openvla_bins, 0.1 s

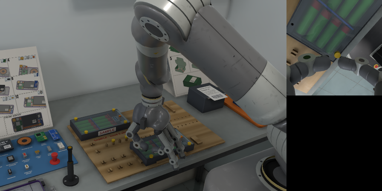R 21 176 1084, -2 88 48, 91 21 -36, 11, tips 0 -18 157, 30 98 175, 0 16 160, -30 98 175. Camera 720, 7 -88 -47

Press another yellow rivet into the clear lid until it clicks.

116 120 134 129 106 117 23 128 128 128 128 131 125 128 128 128 128 130 126
